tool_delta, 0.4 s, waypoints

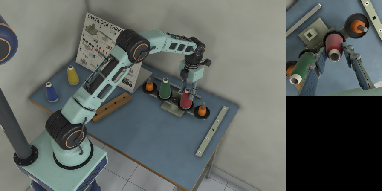R 202 1165 1032, -1 100 0, 60 1 -80, 43. Base. Camera 2083, -1 75 66, 100 1 0

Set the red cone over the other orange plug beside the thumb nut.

R500500498500500500512
